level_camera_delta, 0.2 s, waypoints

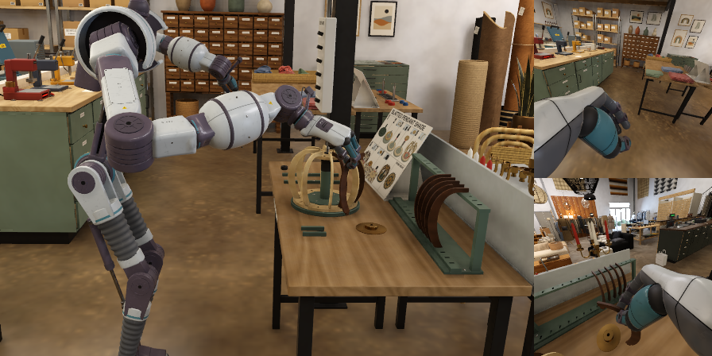R 247 390 1501, 47 81 36, 67 -7 -74, 0, tips 21 47 154, 29 68 154, 6 67 153. L -139 376 2634, 50 79 35, 51 5 -86, 14, tips 22 -41 153, 34 -75 155, 9 -75 154. Base. Camera 1437, 1 29 96, 100 -2 0

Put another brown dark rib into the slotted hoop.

R463501542501485502500t500512496i500494498m500495497 L500500500500500500499t500500500i499500500m500501500 B500500500
